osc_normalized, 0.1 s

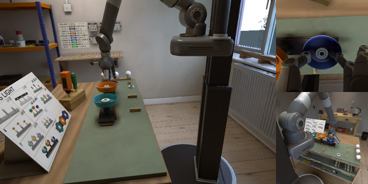R 562 22 113, 1 0 -100, 23 -97 0, 45, tips 0 -35 175, 30 118 163, 0 33 178, -30 117 163. Base. Camera 124 1091 476, 21 -91 -35, -98 -21 -3

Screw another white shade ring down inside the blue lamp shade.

[0.003, 0.001, 0.000, -0.005, 0.011, 0.360, 0.40, 0.000, 0.000, 0.000, 0.000, 0.012, -0.006, 0.000, 0.000, 0.000, 0.000, 0.010, -0.011, 0.000, 0.000, 0.000]
